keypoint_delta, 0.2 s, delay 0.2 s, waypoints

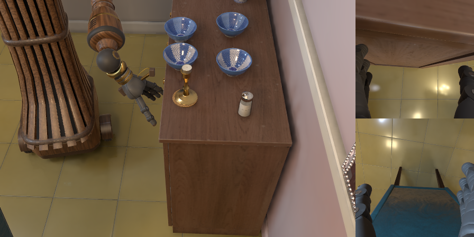R -713 791 606, 0 100 0, 98 0 18, 126, tips 0 -75 145, 23 74 147, 0 74 147, -23 74 147. L -90 986 896, 60 79 -15, -5 -15 -99, 126, tips 0 76 145, 23 -73 147, 0 -74 146, -23 -74 147. Camera 1236, -1 76 65, 100 1 0

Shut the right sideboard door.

R500500499 L456518519501501502499500502t500500500i500500500m500500500r500499499
